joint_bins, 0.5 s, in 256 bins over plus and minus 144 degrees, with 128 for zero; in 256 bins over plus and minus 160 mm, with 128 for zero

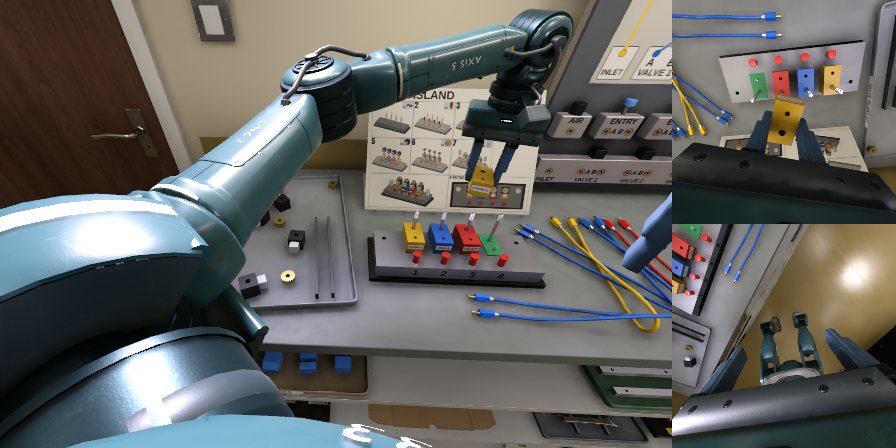R joints 126 25 -89 103 -55 98 -99, 349 -51 1206, 0 0 -100, 0 -100 0, 110. L joints 100 25 -87 57 -86 101 57, 592 198 1093, 0 0 -100, -40 91 1, 33. Torso joints 416. Base. Head 46 40. Camera 89 61 1354, 54 55 -64, 72 -70 0

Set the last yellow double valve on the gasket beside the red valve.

128 128 128 128 128 128 128 255 127 119 127 118 128 126 142 0 128 128 128 128 128 128
